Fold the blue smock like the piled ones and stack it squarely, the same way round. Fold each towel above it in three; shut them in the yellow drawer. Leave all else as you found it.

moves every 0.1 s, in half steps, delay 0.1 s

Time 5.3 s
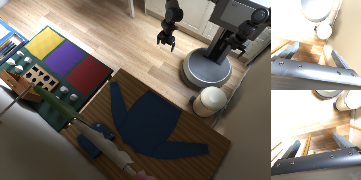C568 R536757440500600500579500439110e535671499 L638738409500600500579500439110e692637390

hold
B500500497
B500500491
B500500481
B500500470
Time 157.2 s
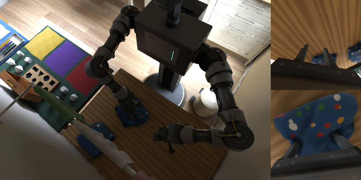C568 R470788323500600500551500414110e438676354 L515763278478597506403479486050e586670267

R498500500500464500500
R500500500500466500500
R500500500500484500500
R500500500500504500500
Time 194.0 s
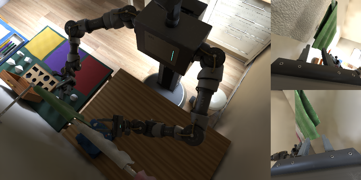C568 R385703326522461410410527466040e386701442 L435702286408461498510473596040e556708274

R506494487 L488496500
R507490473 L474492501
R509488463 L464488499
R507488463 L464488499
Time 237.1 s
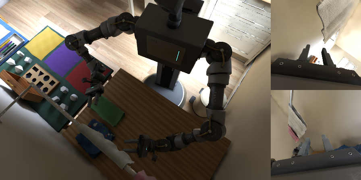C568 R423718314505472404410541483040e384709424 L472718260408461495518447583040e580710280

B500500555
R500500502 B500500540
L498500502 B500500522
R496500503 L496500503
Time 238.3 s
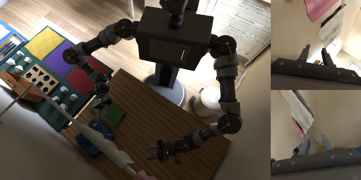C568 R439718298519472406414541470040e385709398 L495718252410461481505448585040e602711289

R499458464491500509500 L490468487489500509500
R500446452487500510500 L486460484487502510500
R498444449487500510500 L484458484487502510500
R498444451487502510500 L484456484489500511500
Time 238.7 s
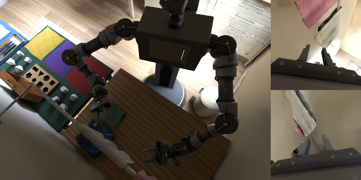C568 R439710291520467408412534468040e385707394 L492712249412455485509454588040e599711289

R497448457489502509500 L486460486489500509500
R499466474493500505500 L491474491493500505500
R499486490
hold
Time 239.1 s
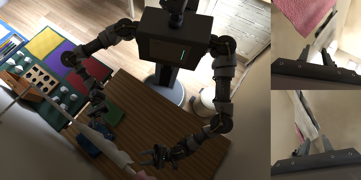C568 R438701283522462410410527466040e386705389 L490705247414450488511460591040e593711289

hold
R500500500
R500500498 L498498500
R504494486 L486492498
R505490474e507494475 L472486497
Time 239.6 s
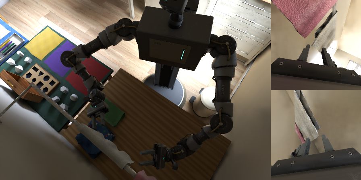C568 R438701283522462410410527466040e386705389 L490705247414450488511460591040e593711289

R506486468e510494469 L462482495
R506488468e510494471 L460484495
R508488469e509494473 L462482495
R508486471 L466482496
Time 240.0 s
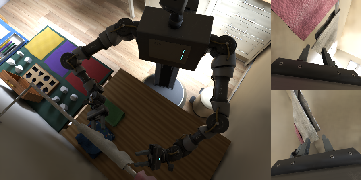C568 R439699278522462410410527466040e387704384 L483702246414450488511460591040e587711289

R506490481 L478488497
hold
R500500500
L502498502
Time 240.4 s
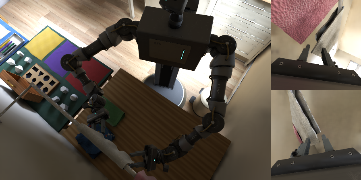C568 R440697273522462410410527466040e388703380 L478700245414450488511460591040e582710290

hold
hold
R500500500500500500493 L500500500498500500493
hold
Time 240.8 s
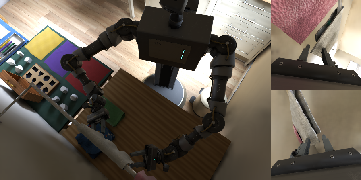C568 R440697274522462410410527466040e388703380 L479700246414450488511460591040e582710290

R500500500500500500493
R500500500500500500493
R500500500500500500493 L500500500500500502493
R500500500500500500493
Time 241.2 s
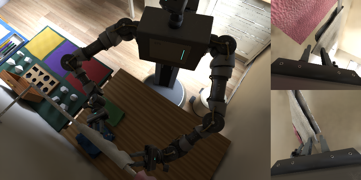C568 R440697274522462410410527466026e388703380 L479700245414450489511461591033e582710290

R500500500500500500493 L500500500502500500493
R502500500500500500493
R502498500500500500494 L502498500500500500493
R502498500500500500496
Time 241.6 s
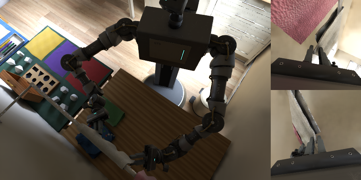C568 R440698273522462410410527466012e388703380 L478700245414449488511460591019e582710290

R500500500500500500497 L500500500500500500496
R500500502500500500497
L500500502500500500497
hold
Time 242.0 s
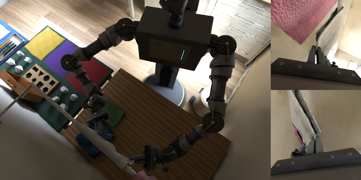C568 R440698273522462410410527466003e388703380 L478700245415449488511460591006e582710290

hold
hold
hold
R500500500
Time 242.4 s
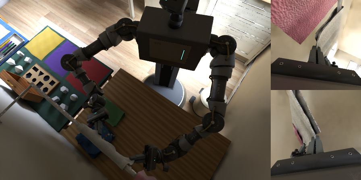C568 R440697274522462410410527466003e388703380 L479700246415449488511460591003e582710290

hold
hold
hold
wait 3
B494500500
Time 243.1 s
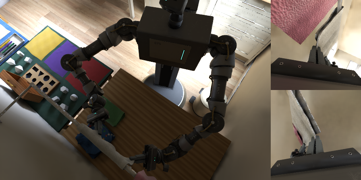C568 R440697274522462410410527466003e388703380 L479700246415449488511460591003e582710290

B481500500
B465500500
B452500500
B443500500
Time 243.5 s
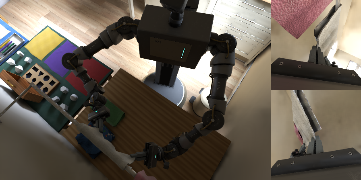C568 R442699278522462410410528466003e391703387 L480701250414450488511460591003e584710297

B439500500
B441500500
R499504492500500500500 B448500500
B459500500
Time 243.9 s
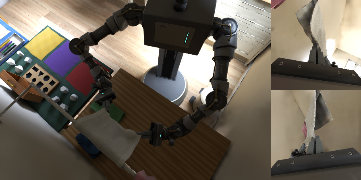C568 R450697304522462410410527466003e397703410 L488699276415449488511461591003e591710319

R499502496 B474500500
hold
hold
hold
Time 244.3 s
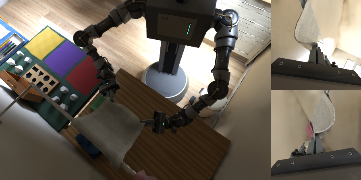C568 R453697316522461411410527466003e401703421 L491699288415449489511461591003e595710331

hold
hold
hold
hold
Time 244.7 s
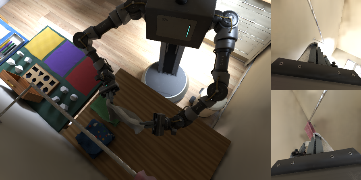C568 R453698314522462410410527466003e401703421 L491700286415449488511460591003e594710331

hold
hold
hold
hold
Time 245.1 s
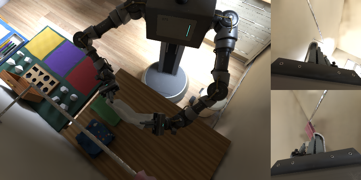C568 R453698314522462410410527466003e401703421 L491700286414449488511460591003e594710331

hold
hold
hold
hold
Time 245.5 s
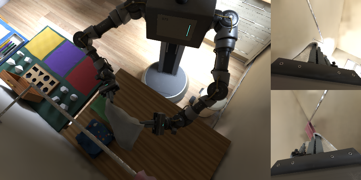C568 R453697314522462410410527466003e401703421 L491700286415449488511460591003e594710331

hold
hold
hold
hold
